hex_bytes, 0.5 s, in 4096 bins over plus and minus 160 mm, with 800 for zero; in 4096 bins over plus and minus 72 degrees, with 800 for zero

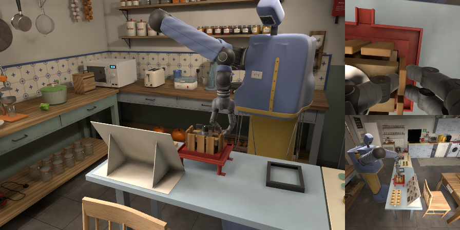R 238 498 1173, 2 100 -3, 92 -3 -40, 3, tips 0 -14 176, 15 12 177, -15 12 178. Base. Camera 1520, -1 33 94, 100 3 0

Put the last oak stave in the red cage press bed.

7FF8017F9800800800F098006798BF80093E88380093F88D800800800
